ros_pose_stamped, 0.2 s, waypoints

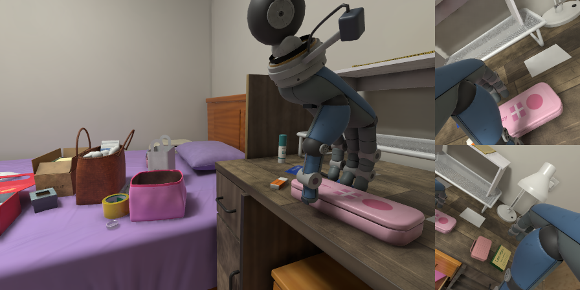R 598 65 1029, 0 0 -100, 100 0 0, 154, tips 26 -17 196, 37 167 199, 7 168 200, -22 168 194. L 746 402 795, -1 -1 -100, -100 -10 1, 109, tips 26 -8 198, 36 -142 199, 7 -142 199, -22 -142 193. Camera 403 134 941, 36 92 -18, 93 -36 -1
right_pose: {position: {x: 0.5977, y: 0.0652, z: 1.0291}, orientation: {x: 0.707, y: 0.707, z: -0.001, w: 0.001}}
right_gripper: {position: 0.1536}
right_thumb: {thumb_x: 0.0263, thumb_y: -0.0173, thumb_z: 0.1964}
right_index: {index_x: 0.0371, index_y: 0.1670, index_z: 0.1985}
right_middle: {middle_x: 0.0070, middle_y: 0.1678, middle_z: 0.1996}
right_ring: {ring_x: -0.0221, ring_y: 0.1684, ring_z: 0.1937}
left_pose: {position: {x: 0.7463, y: 0.4020, z: 0.7949}, orientation: {x: 0.741, y: -0.671, z: -0.002, w: 0.007}}
left_gripper: {position: 0.1086}
left_thumb: {thumb_x: 0.0260, thumb_y: -0.0078, thumb_z: 0.1977}
left_index: {index_x: 0.0365, index_y: -0.1423, index_z: 0.1993}
left_middle: {middle_x: 0.0073, middle_y: -0.1422, middle_z: 0.1994}
left_ring: {ring_x: -0.0218, ring_y: -0.1422, ring_z: 0.1935}

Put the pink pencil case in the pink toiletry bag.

right_pose: {position: {x: 0.5974, y: 0.0650, z: 1.0292}, orientation: {x: 0.707, y: 0.707, z: -0.002, w: 0.000}}
left_pose: {position: {x: 0.7454, y: 0.4016, z: 0.7833}, orientation: {x: 0.742, y: -0.670, z: 0.000, w: 0.000}}
left_gripper: {position: 0.1087}
left_thumb: {thumb_x: 0.0261, thumb_y: -0.0078, thumb_z: 0.1978}
left_index: {index_x: 0.0364, index_y: -0.1426, index_z: 0.1993}
left_middle: {middle_x: 0.0074, middle_y: -0.1424, middle_z: 0.1993}
left_ring: {ring_x: -0.0218, ring_y: -0.1423, ring_z: 0.1935}
